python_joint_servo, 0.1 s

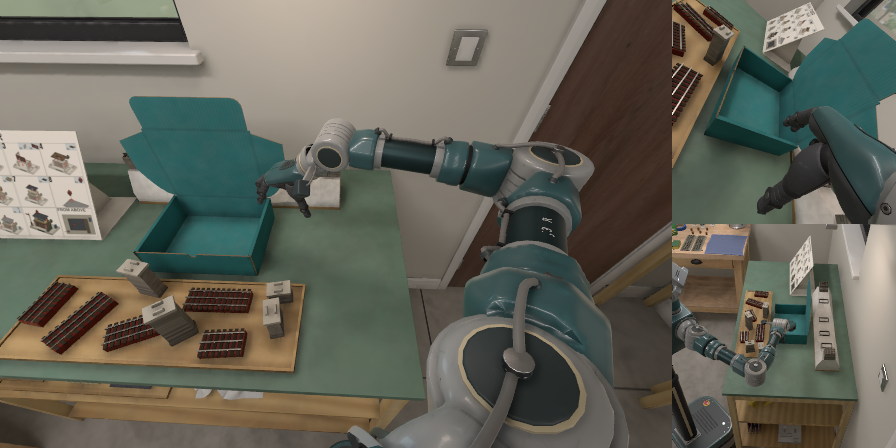R joints 72 77 -74 109 79 -46 5, 548 -285 176, 14 0 -99, 87 47 13, 96, tips 15 -12 123, 24 105 124, 6 106 125, -10 40 66, -22 39 59. Torso joints 723. Base. Head -42 46. Camera 113 -59 606, 52 -46 -72, -67 -74 0
arm.servo_j([1.261, 1.352, -1.294, 1.908, 1.371, -0.801, 0.084])
arm.gripper.move(0.096)
arm.move_thumb(0.015, -0.012, 0.123)
arm.move_index(0.024, 0.105, 0.124)
arm.move_middle(0.006, 0.106, 0.125)
arm.move_ring(-0.010, 0.040, 0.066)
arm.move_little(-0.022, 0.039, 0.059)
torso.move(0.723)
base.move(0.000, 0.000, 0.000)
head.move(-0.733, 0.801)

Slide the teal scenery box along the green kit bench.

arm.servo_j([1.412, 1.305, -1.477, 1.900, 1.337, -0.783, 0.030])
arm.move_index(0.023, 0.106, 0.124)
